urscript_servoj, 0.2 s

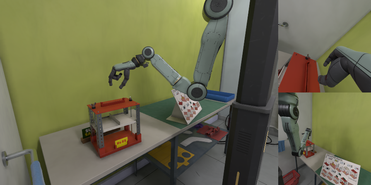R joints -27 3 130 18 -78 -24, 499 304 374, 30 21 -93, 54 77 35, 24, tips 20 27 149, 20 86 150, 8 53 89, -14 48 80. Torso joints 830. Base. Camera -204 792 528, 70 -67 -24, -70 -72 -2
servoj([-0.4651, 0.0542, 2.2736, 0.3175, -1.3626, -0.4130])
rq_move(203)
set_thumb([0.020, 0.027, 0.149])
set_index([0.020, 0.086, 0.150])
set_middle([0.008, 0.053, 0.089])
set_ring([-0.014, 0.048, 0.080])
set_torso([0.830])
set_base([0.000, 0.000, 0.0000])

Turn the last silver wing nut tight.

servoj([-0.4500, 0.1447, 2.1614, 0.5112, -1.4002, -0.7003])
set_thumb([0.019, 0.026, 0.149])
set_index([0.020, 0.085, 0.150])
set_middle([0.008, 0.052, 0.089])
set_base([0.000, 0.000, 0.0002])
